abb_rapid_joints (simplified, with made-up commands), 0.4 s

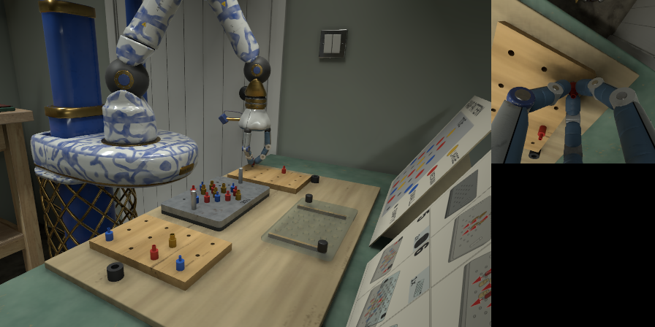R joints -39 22 -9 129 7 30 -65, 359 181 52, -1 0 -100, 1 100 0, 8, tips 0 -12 147, 11 6 147, -10 6 147. Torso joints 508. Base. Camera 764 -625 301, -45 85 -28, 88 48 3
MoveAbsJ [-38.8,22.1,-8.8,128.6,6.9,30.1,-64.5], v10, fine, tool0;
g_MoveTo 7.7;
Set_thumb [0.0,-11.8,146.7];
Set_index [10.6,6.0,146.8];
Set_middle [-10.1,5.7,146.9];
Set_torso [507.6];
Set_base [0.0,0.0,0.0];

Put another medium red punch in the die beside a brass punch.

MoveAbsJ [-33.6,13.8,-10.9,131.9,4.7,35.0,-70.0], v200, fine, tool0;
g_MoveTo 0.0;
Set_thumb [0.0,-4.2,142.5];
Set_index [0.6,-0.3,140.1];
Set_middle [1.2,-0.6,140.5];
Set_base [0.1,-0.2,0.0];
